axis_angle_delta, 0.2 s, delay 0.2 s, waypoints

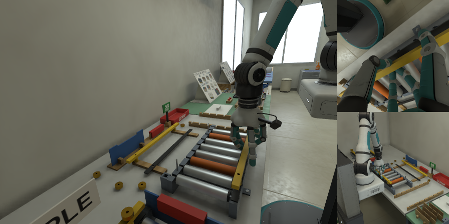R 340 297 101, -2 -2 -100, 100 0 -2, 13, tips 0 -16 145, 89 -29 145, 8 11 145, -8 11 145, -96 -31 143. Base. Camera 294 873 421, 50 -81 -31, -86 -50 -8

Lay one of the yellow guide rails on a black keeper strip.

position: 0.0 0.0 -1.4; rotation: -0.43 0.89 -0.15 0.1; gripper: 1.4; thumb: 0.0 2.9 -2.3; index: 0.0 0.0 0.0; middle: 0.2 -2.2 -1.2; ring: -0.3 -2.3 -1.1; little: 0.0 0.0 0.0
base: 0.0 0.0 0.0
